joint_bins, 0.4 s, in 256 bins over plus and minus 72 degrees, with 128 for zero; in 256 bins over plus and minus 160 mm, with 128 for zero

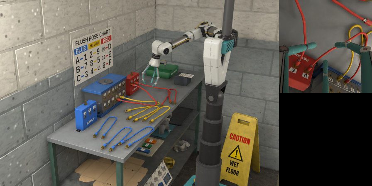R joints 87 51 -108 111 73 -63 -38, 587 -213 118, 17 9 -98, -22 98 5, 58, tips 0 -36 200, 31 18 199, -31 18 200. Torso joints 496. Base. Camera -649 1847 1027, 50 -78 -38, -84 -54 1

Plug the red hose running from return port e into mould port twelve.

130 132 126 136 137 131 80 85 128 128 128 128 128 128 128 128 128 130 128 128 128
